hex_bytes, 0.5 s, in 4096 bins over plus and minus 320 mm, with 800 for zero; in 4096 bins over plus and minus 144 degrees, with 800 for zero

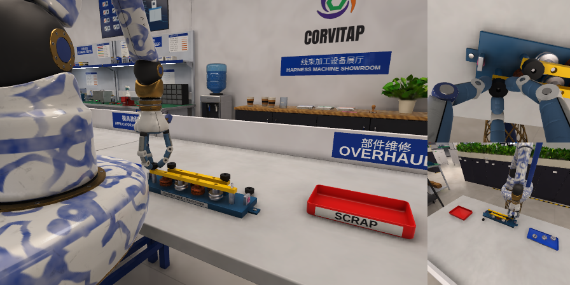R -169 216 686, 0 100 0, 63 -1 -77, 19, tips 0 -19 146, 14 9 146, -16 7 146. Base. Camera 1111, 0 22 98, 100 0 0

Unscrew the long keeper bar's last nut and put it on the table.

8038028007FC804471F918008137F47EE7E97EF8197F97F0800800800
